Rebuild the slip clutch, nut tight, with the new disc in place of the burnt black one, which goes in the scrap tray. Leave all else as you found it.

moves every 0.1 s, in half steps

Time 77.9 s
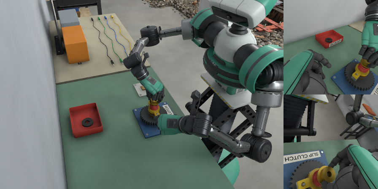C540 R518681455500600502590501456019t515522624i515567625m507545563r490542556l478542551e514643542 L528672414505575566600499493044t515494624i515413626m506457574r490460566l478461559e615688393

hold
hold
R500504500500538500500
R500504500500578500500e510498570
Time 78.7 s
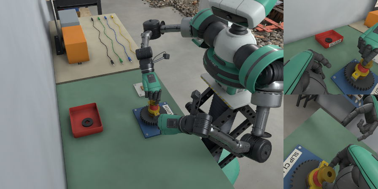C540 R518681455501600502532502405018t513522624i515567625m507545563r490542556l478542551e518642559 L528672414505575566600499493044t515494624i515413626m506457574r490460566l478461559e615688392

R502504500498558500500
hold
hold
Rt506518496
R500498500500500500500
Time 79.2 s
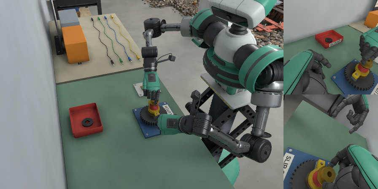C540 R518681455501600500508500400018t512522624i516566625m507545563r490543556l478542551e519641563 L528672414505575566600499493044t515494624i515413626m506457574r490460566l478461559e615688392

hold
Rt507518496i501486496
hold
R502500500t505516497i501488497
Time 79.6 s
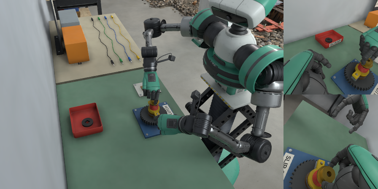C540 R517681455501600500508500400018t514522624i516567625m507545563r490543556l478542551e519641563 L528672414505575566600499493044t515494624i515413626m506457574r490460566l478461559e615688392

R504502500t501507499i500495499
R504506500502502498500t499500500i501500500
Rt499499500i501501500
Rt500498500i501502500
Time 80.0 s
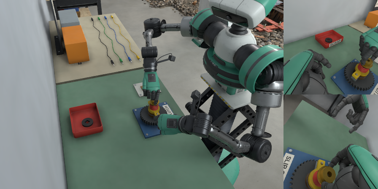C540 R518681455502600501507501400021t514521625i516568625m507545563r490543556l478542551e519641563 L528672414505575566600499493044t515494624i515413626m506457574r490460566l478461559e615688392

R502504506t500498500i501502500
R501502512t500496499i500506500m500500501r500500501
R501500516500498500500t500491500i500513501m500499505r500499502l500500503
R501500518t501492500i500515500m500498507r500498506l501498505
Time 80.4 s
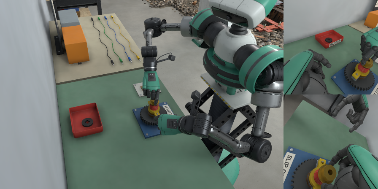C540 R518681456502600501507501400028t514517624i516575625m507544564r490542556l478542552e520641564 L528672413505575566600499493044t515494624i515413626m506457574r490460566l478461559e615688392

R499500518i500513499m499499509r500499504l501497505
R497498516t501498500i500509499r500499506l501498504
R489498513i499504500m500501504r500499505l500500503
R478498509i499499500m500500502l500500502
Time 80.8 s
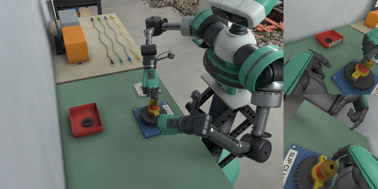C540 R517681459502600501508501400040t515511624i516588625m506543572r490541562l479539557e521641567 L528672414505575566600499493044t515494624i515413626m506457574r490460566l478461559e615688392

R475500515i499495501l500500502
R479500523i500493500m500500501r500500501
R490500531i500491501
R502500536i501489500
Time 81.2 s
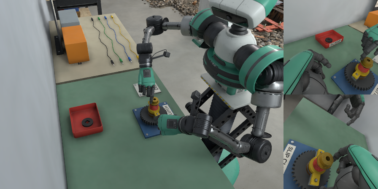C540 R512681463501600501507500400041t515511624i513590625m506543574r490540566l479539559e523640571 L528672413505574567600499493044t515494624i515413626m506457574r490460566l478461559e615688392

R520500535i502488500
R534500528i503487500
R547502512i504491500
R546502492502498500500i503498501
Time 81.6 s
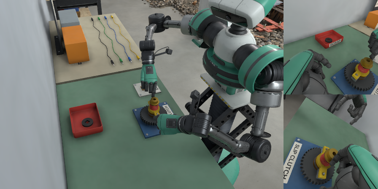C540 R517681469502600500507500400034t515511624i515576625m506544574r490540566l479539559e526639576 L528672414505575566600499493044t515494624i515413626m506457574r490460566l478461559e615688392

R533500476i501502501
R516500467i500505501
R502500466i499507500
R490502468i498511500e482500471
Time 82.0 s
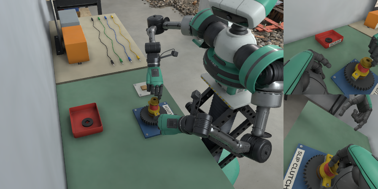C540 R522681464502600501508501400032t515511624i517573625m506544574r490540566l479539559e523641571 L528672414505575566600499493044t515494624i515413626m506457574r490460566l478461559e615688392

R479502475i498512500
R469502484i497512500
R462502494i497508500
R464502504i497503500
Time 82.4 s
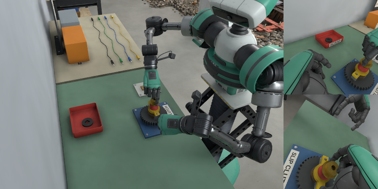C540 R517681460502600502508501400040t515511624i515588625m506544574r490540566l479539559e521641567 L528672413505575566600499493044t515494624i515413626m506457574r490460566l478461559e615688392

R471500516i498499500
R479498525i499497500
R492500530i500495500
R504500534i501494500
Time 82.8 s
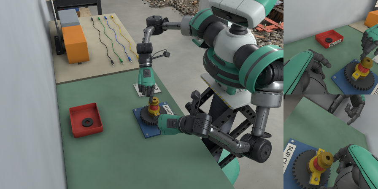C540 R512681464501600501507501400041t515511624i512591625m506544574r490540566l479539559e523640571 L528672414505575566600499493044t515494624i515413626m506457574r490460566l478461559e615688392

R518500533i502491501
R533502526i503489501
R547502512i503489501
R552502493i503495500
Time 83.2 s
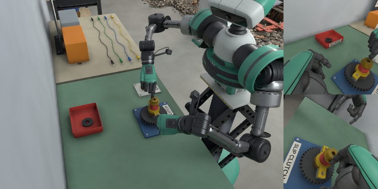C540 R516681469501600501506501400034t515511624i514577625m506544574r490540566l479539559e526639576 L527672414505575566600499493044t515494624i515413626m506457574r490460566l478461559e615688392

R537500474
R520502465i502504500
R502502466i500505500
R490502468i499509501
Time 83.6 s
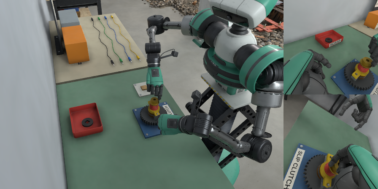C540 R522681464502600501508501400032t515511624i517573625m506544574r490540566l479539559e523641572 L528672414505575566600499493044t515494624i515413626m506457574r490460566l478461559e615688392

R479502475i498511501e485498475
R469502482i497511500
R462502492i497509500
R462502502i497503499
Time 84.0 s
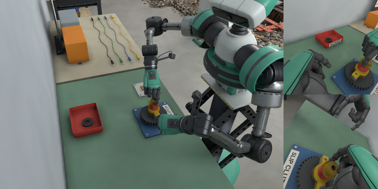C540 R517681459502600501508501400039t515511624i516588625m506544574r490540566l479539559e521641567 L528672413505575567600499493044t515494624i515413626m506457574r490460566l478461559e615688392

R469500516i498499500
R481500525i499497500
R494500532i499495500
R504500534i500494500
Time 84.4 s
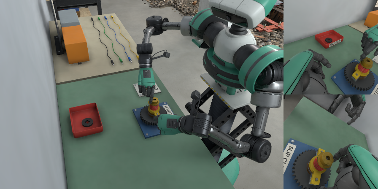C540 R512682464501600501507501400041t515511624i512591625m506544574r490540566l479539559e523640571 L528672414505575566600499493044t515494624i515413626m506457574r490460566l478461559e615688392

R518500531i502490500
R534500528i503486501
R551500513i504484501
R560500495i504489500
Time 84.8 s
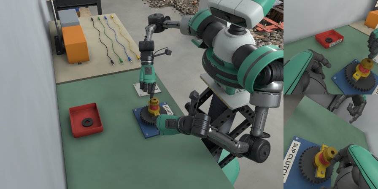C540 R515682469501600501505501400035t515511624i513578625m506544574r490540566l479539559e526639576 L527673414505575566600499493044t515494624i515413626m506457574r490460566l478461559e614688392

R541500476i503498500
R520502465i502502500
R500502464i500505501
R490500468i498509501
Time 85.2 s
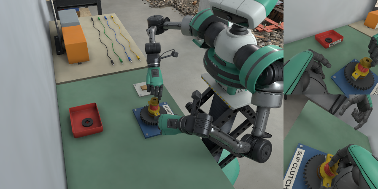C540 R522682463502600501507501400032t515511624i517572624m506544574r490540566l479539559e523641571 L528672413505575566600499493044t515494624i515413626m506457574r490460566l478461559e615688392

R481500477i497512501
R469502484i497514501e491496482
R460502492i497512500
R460502502i496504499
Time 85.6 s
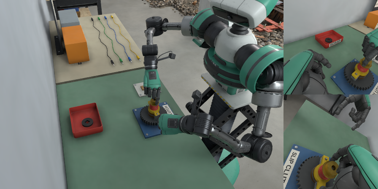C540 R518682460502600501508501400040t515511624i516588626m506544574r490540566l479539559e521641567 L528672413505575566600499493044t515494624i515413626m506457574r490460566l478461559e615688393

R469502516i497499499
R479500525i498497500
R494500530i500495500
R504500534i501495500
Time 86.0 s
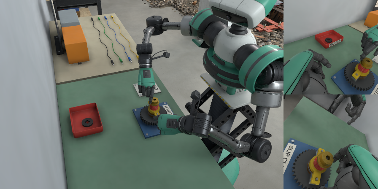C540 R512682464501600501507501400041t515511624i512590625m506544574r490540566l479539559e523640571 L528672414505575566600499493044t515494624i515413626m506457574r490460566l478461559e615688393

R518500531i502492500
R533500526i503487501
R551498513i504484501
R562500497i504485501 L508496502500500502500
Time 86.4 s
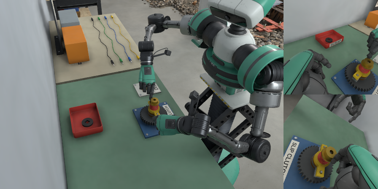C540 R515682469501600501505501400035t515511624i513579625m506544574r490540566l479539559e526639576 L527673414505575566600499493044t515494624i515413626m506457574r490460566l478461559e615688393

R547502476i503497501
R524502463i502501501 L502500496
R500500464i500504500
R488500469i499509500
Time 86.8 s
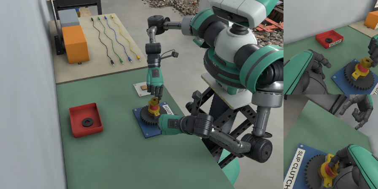C540 R522682464502600502507502400030t515511624i518568624m506544574r490540566l479539559e524641571 L528672413505574567600500493044t515494624i515413626m506457574r490460566l478461559e615688393

R479500475i497516501
R469500482i497519501
R467502490i497516500e494494492
Ri496507499
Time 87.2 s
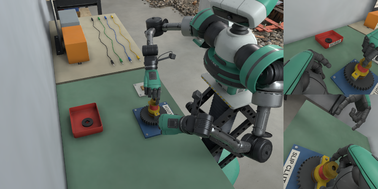C540 R518682459502600502508501400039t515511624i516588625m506544574r490540566l479539559e521641567 L528672413505574567600500493044t515494624i515413626m506457574r490460566l478461559e615688393

Ri497502500
R502498502i498499500
Ri501494500
Ri502493500
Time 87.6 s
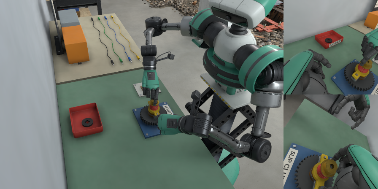C540 R517682460501600501507501400040t515511624i513589625m506544574r490540566l479539559e521641567 L528672414505574567600500493044t515494624i515413626m506457574r490460566l478461559e615688393

Ri502493500
R500500500i501493500
Ri501493501
R502500502i501493501
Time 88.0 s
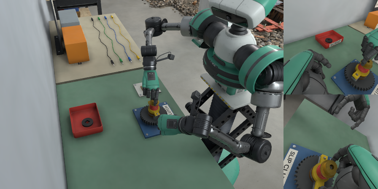C540 R517682459502600501507501400039t515511624i514586625m506544574r490540566l479539559e521641567 L528672413505574567600500493044t515494624i515413626m506457574r490460566l478461559e615688393

Ri501493501
Ri501492500
R496500504
R486500507i502491500
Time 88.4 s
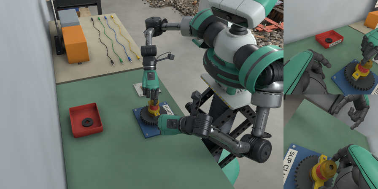C540 R517682459502600501507501400038t515511624i515585626m506544574r490540566l479539559e521641567 L528672413505574567600500493044t515494624i515413626m507457574r490460566l478461559e615688393

R477500513
R475500521i500490499
R480502531
R492502538i500486499
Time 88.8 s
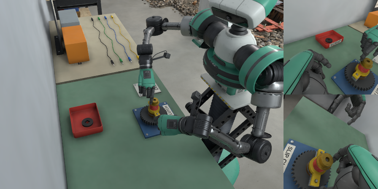C540 R512682462501600501507501400039t515511624i514587625m506544574r490540566l479539559e522641569 L528672413505574567600500493044t515494624i515413626m506457574r490460566l478461559e615688393

R510500540
R528500535i504485500
R543500522
R542500504i503497500
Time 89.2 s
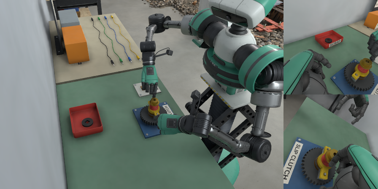C540 R517682469501600501507501400032t515511624i516572625m506544574r490540566l479539559e526640576 L528672414505574567600500493044t515494624i515413626m506457574r490460566l478461559e615688393

R533500486i500506500
R523500473i499509501
R510500469i498509501
R498500468i498509501
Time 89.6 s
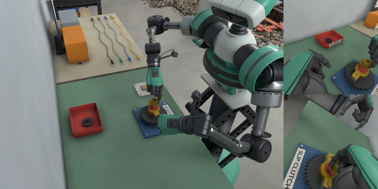C540 R522682464502600501508501400033t515511624i516575625m506544574r490540566l479539559e524641572 L528672414505574567600500493044t515494624i515413626m506457574r490460566l478461559e615688393

R486502471i498511500
R477502475i498511500
R465502484i497511499
R462502496
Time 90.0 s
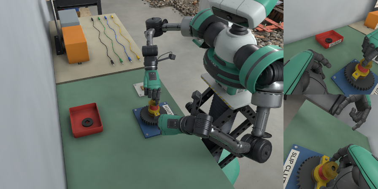C540 R519682459502600501508501400039t515511624i515587625m506544574r490540566l479539559e521642567 L528672413505574567600500493044t515494624i515413626m506457574r490460566l478461559e615688393

R466500508e500492504
R477500517i500497500
R483500525i501495501
R494500530i501494501
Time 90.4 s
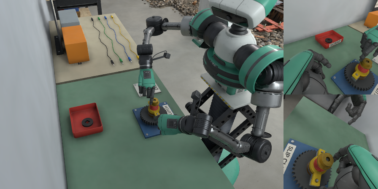C540 R512682463501600501507501400041t515511624i513590625m506544574r490540566l479539559e522641569 L528672413505574567600500493044t515494624i515413626m506457574r490460566l478461559e615688393

R506500534i502492501
R520500533i503488501
R536500528i505485501
R553500513i505483501
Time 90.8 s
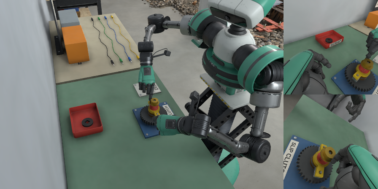C540 R514682469501600501505501400035t515511624i514579625m506544574r490540566l479539559e526640576 L527673414505574567600499493044t515494624i515413626m506457574r490460566l478461559e615688393

R558502495i505490500
R539500474
R518502465i500504500
R500502466i498507500
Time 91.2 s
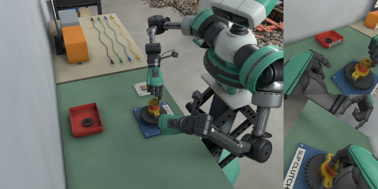C540 R522682464501600501507501400032t515511624i517573625m506544574r490540566l479539559e524641573 L528672413505574567600500493044t515494624i515413626m506457574r490460566l478461559e615688393

R488502471i498510500
R481502477i497512500
R469502484i497513500
R462502492i496510500
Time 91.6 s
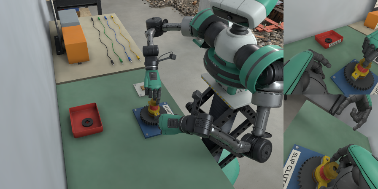C540 R519682460502600501508501400038t515511624i516584625m506544574r490540566l479539559e521642567 L528672414505574567600500493044t515494624i515413626m506457574r490460566l478461559e615688393

R464502504
R471500516i498500500
R481498525i499498500e507488518
R492498530i500495501
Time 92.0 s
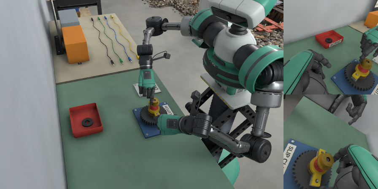C540 R513682463501600501507501400041t515511624i512590625m506544574r490540566l479539559e522641569 L528672414505574567600500493044t515494624i515413626m506457574r490460566l478461559e615688393

R502500532i501494501
R514502533i502490501
R530502528i503487501
R545502516i504486501
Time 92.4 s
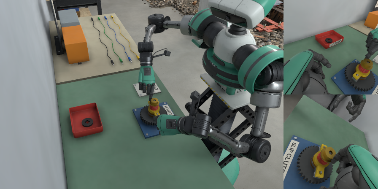C540 R513682468501600501505501400039t515511624i512586625m506544574r490540566l479539559e525640575 L527673413505574567600499493044t515494624i515413626m506457574r490460566l478461559e615688393

R554502507i504490500
R541502512i503499500
R526500509i501503500
R527500481i499505500
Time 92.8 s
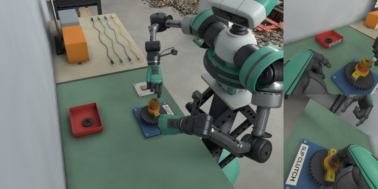C540 R522683471501600501507501400034t515511624i516577625m506544574r490540566l479539559e528639578 L528672413505574567600500493044t515494624i515413626m506457574r490460566l478461559e615688393

R526500453i499505500
R509500439
R487498439
R463498452
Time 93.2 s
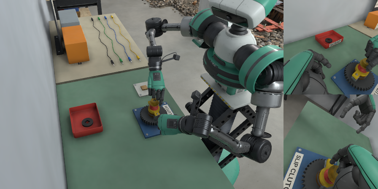C540 R523683458502600502508502400036t515511624i515582625m506544574r490540566l479539559e521642567 L528672413505574567600500493044t515494624i515413626m506457574r490460566l478461559e615688393

R456500470
R473500487
R492498496
hold
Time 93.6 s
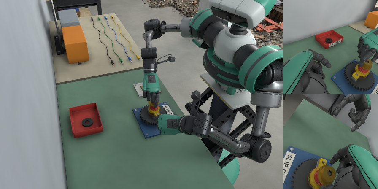C540 R518683455502600502507501400036t515511624i515582625m506544574r490540566l479539559e519643563 L528672414505574567600500493044t515494624i515413626m506457574r490460566l478461559e615688393

hold
R502500500498510502500t500505500i500496500e502494506
R500502498498520502500t500506500i500495500
R500502498498526502500i500495500
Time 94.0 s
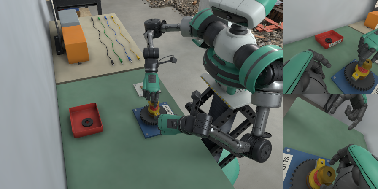C540 R517683455501600500498500400030t515515624i515578625m506544574r490540566l479539559e520642564 L528672414505574567600500493044t515494624i515413626m506457574r490460566l478461559e615688393

R502502498498524502500t500504500i500495500
R502500500498514502500t500504500i500495500
Ri500495500
R500500500t500504500i500495500
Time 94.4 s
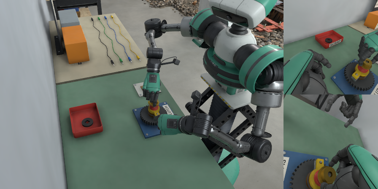C540 R518683455500600499489499401024t515519624i515573625m506544574r490540566l479539559e520642564 L528672414505574567600500493044t515494624i515413626m506457574r490460566l478461559e615688393

Rt500504500i500495500
Rt500504500i500495500
Rt500505500i500495500
Rt500501500i500494500
Ri500494500 L500500500
Rt500508498i501492498
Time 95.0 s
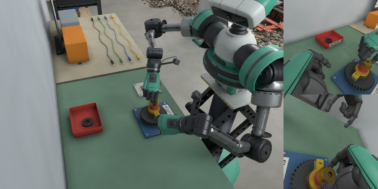C540 R518683454500600499489499401021t515520625i515568626m506544574r490540566l479539559e520642564 L528672414505574567600500493044t515494624i515413626m506457574r490460566l478461559e615688393

Rt502525493i503478492m500500498r500500498l500500498
Rt504539486i506466484m500500497r500500497
Rt504542483i507463481l501500497
Ri507462481m500500497r500500497
Rm500500497r500500497l501501498
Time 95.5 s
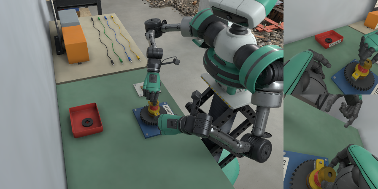C540 R518683454500600499489499401017t516523624i515566625m507544571r490540562l479539556e520642564 L528672414505574567600500493044t515494624i515413626m506457574r490460566l478461559e615688393

R498500500502504500500m500500497l500500498
R498500500502520500500m500500497r500500497l500500498
R498502500502536500500m500500497l500500498
R498502500502542500500
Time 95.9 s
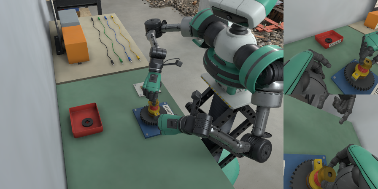C540 R518683454499600499472499404017t516523624i516566626m507544567r491540559l479540554e520643564 L528672414505574567600500493044t515494624i515413626m507457574r490460566l478461559e615688393

R498502500502544500500m500500497r500501498l500501498
R498502500502544500500e493500484
R498502502502544500500
R498502502502546500500m500501498r499501499l500501499
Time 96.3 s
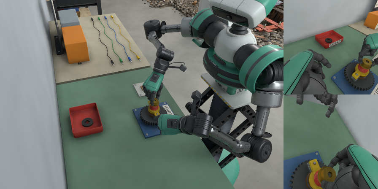C540 R518683454499600499446499416017t516523624i516567626m507544564r491541558l479541552e519643561 L528672414505574567600500493044t515494624i515413626m506457574r490460566l478461559e615688393

R498502502502546498500
R498502502502544498500
R498502502502544500500r500501499
R498502502502544500500
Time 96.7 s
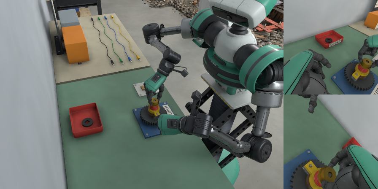C540 R518683454499600499419498442017t515523624i516567626m507545563r490542557l478542551e517646555 L528672413505574567600500493044t515494624i515413626m506457574r490460566l478461559e615688393

R498502502502544498500e490504456
R498502502502544498500
R498502502504544498500
R498502504504544498500
